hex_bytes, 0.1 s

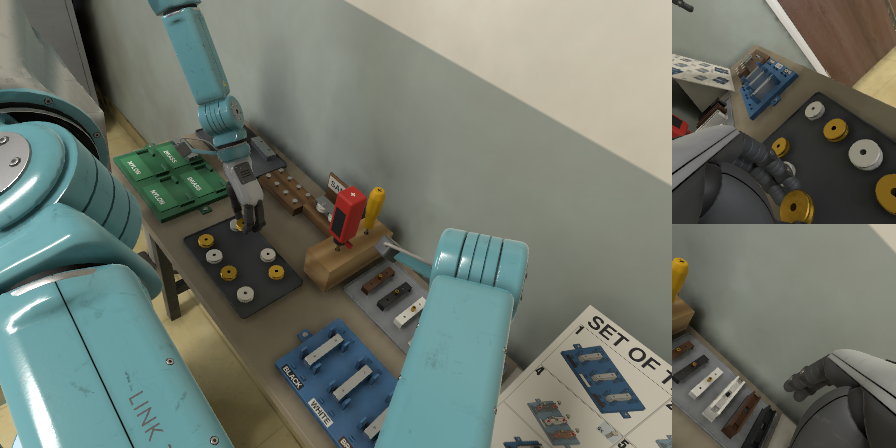R 230 443 288, 0 100 0, 74 0 67, 96, tips 15 -12 123, 21 106 124, 4 106 125. L -85 653 617, 0 100 -1, -67 1 74, 25, tips 14 -27 125, 25 -66 126, 7 -66 125. Base. Camera 706, 12 71 70, 99 -17 0

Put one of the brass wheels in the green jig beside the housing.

80080080080080080000080080080080080080080080080080992C7F4800800800E47800800800800800800800800800800800800
